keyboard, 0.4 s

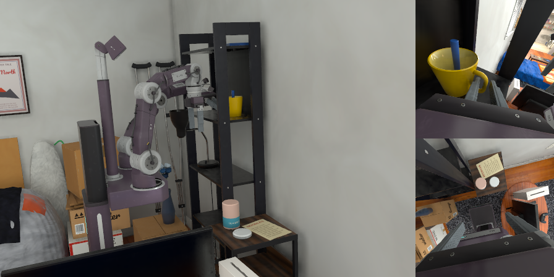R -69 274 1761, 0 100 0, 37 0 -93, 110. L 56 219 2058, 61 44 -66, -75 4 -66, 27. Camera 1455, -1 18 98, 100 6 0

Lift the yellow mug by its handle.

L> x27
